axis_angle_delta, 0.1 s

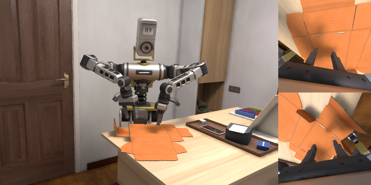R 469 -99 99, 1 24 -97, -61 -77 -19, 55. L 446 68 58, -2 -14 -99, 94 -33 3, 45. Base. Camera 1751 -171 507, -98 8 -20, 8 100 4

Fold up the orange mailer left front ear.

right position: -0.1 3.9 -1.5; rotation: -0.06 0.24 -0.97 24.7; gripper: 7.7
left position: -2.2 3.7 0.3; rotation: 0.16 -0.09 -0.98 19.1; gripper: 2.4
base: 0.0 0.0 0.0
